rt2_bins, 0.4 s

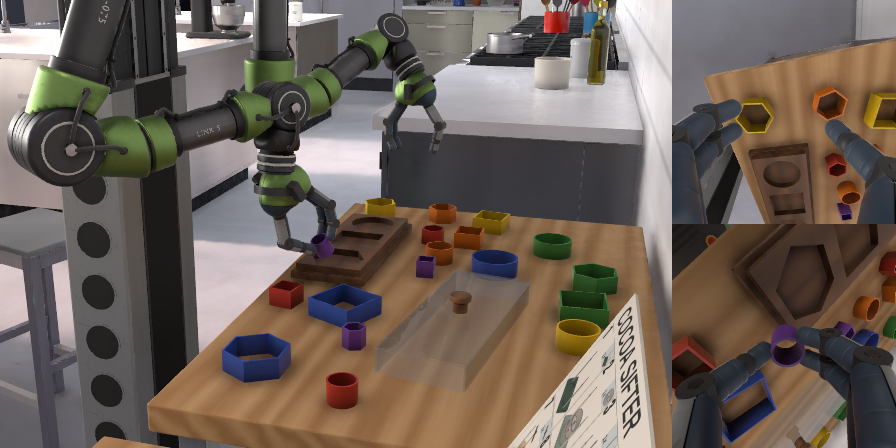R 237 -25 905, 34 43 -84, 44 71 54, 20, tips 0 -18 144, 12 19 146, -12 20 146. L 291 470 970, 0 0 -100, 96 -26 0, 74, tips 0 46 146, 12 -45 147, -12 -45 147. Base. Camera 653 -1268 1336, -28 91 -29, 96 30 0

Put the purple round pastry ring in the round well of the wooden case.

0 131 190 129 130 187 42 245 128 127 128 128 129 128 128 128 128 128 128 128 128 128 128 106 128 128 128 128 128 128 128 128 128 128 128 128
